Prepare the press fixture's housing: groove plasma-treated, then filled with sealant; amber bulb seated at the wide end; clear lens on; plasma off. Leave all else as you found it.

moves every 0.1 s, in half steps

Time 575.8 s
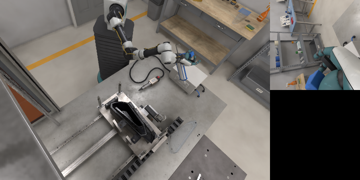C559 R621670429572482567561562451045t518526604i526604623m503567621r490538607l471558610e514705455

R496538504e501544494
R495538506e501544494
R495538506500500504500e503546494
R497540506e503546494
R498540504e501546494
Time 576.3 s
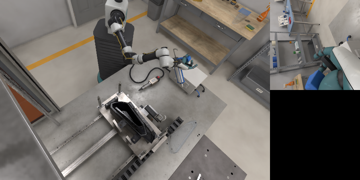C559 R621682429572483567561562451045t518526604i526604623m503567621r490538607l471558610e514716453

R498540504e501546494
R496538504e499546492
R496536504e499546492
R496528504e503542492
R496518504500500500500e505534492
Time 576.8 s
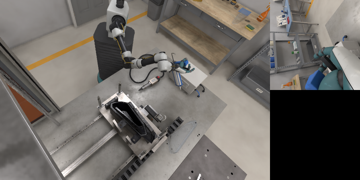C559 R621692429572482567561562451045t518526604i526604623m503567621r490538607l471558610e513728451

Re504520496
hold
R495492506
hold
hold
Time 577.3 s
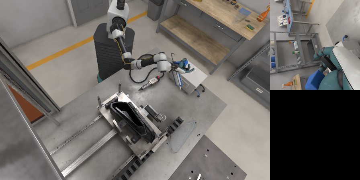C559 R620692429572482567561562451045t518526604i526604623m503567621r490538607l471558610e513730450

hold
R494534499494502497500
R488570497490504495500
R485600493489506493500
R485598493489506491500
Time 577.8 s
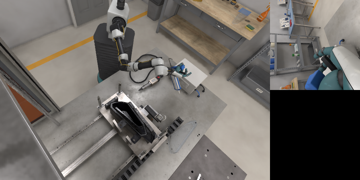C559 R619704428573482566562557447045t519526604i526604623m503567621r490538607l471558610e504734449

R487598493487506491500
R488594495487504489500
R490584497483504486500
R492578497481502484500
R494566499478502480500
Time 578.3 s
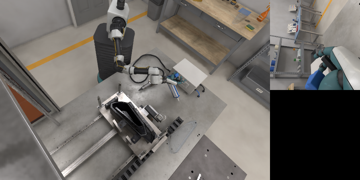C559 R617729426573481566567541438045t519526604i526604623m503567621r490538607l471558610e494740449

R496560502476500478500
R497556506474500478500
R495554506472500477500
R495552506472500475500
R495552506474500476500
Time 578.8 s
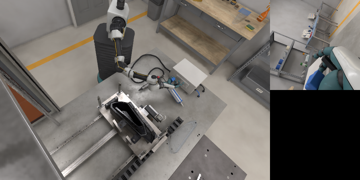C559 R616742426569481570572512432045t518525605i526604623m503567621r490538607l471557610e496745452

R495550506474500476500
R495546506476500478500
R496530504483498484500
hold
hold
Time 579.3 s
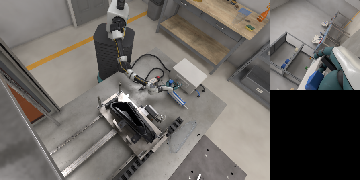C559 R616751427566482572573493432046t518525605i526604623m503567621r490538607l471557610e503749456

R498496504502500502500
hold
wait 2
R491502505500498498500
R483510507497496494500
R479516508495496491500
